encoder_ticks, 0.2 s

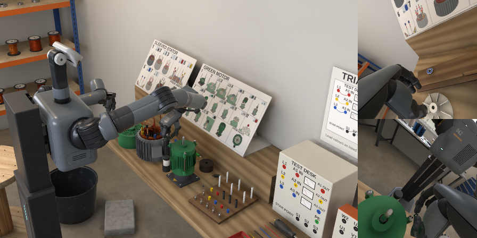R joints 106 31 -124 63 -26 94 29, 511 -50 206, -1 1 -100, -100 1 1, 0, tips 17 33 108, 25 53 108, 6 45 67, -13 41 59. L joints -17 52 8 120 22 -79 61, 452 506 119, 0 0 -100, -70 -72 1, 36, tips 17 -20 123, 26 -73 125, 6 -73 125, -13 -40 67. Torso joints 660. Base. Camera -402 -1595 1292, 46 74 -48, 85 -53 0
3254,2406,637,2762,1752,3119,2382,0,17,33,108,25,53,108,6,45,67,-13,41,59,1855,2642,2134,3415,2296,1144,2741,36,17,-20,123,26,-73,125,6,-73,125,-13,-40,67,660,0,0,2048

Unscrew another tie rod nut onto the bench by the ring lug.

3267,2465,633,2793,1740,3131,2375,0,18,36,106,25,50,106,6,45,66,-14,42,59,1854,2642,2134,3420,2294,1141,2743,36,17,-20,124,26,-72,125,6,-73,125,-13,-40,66,660,0,0,2048
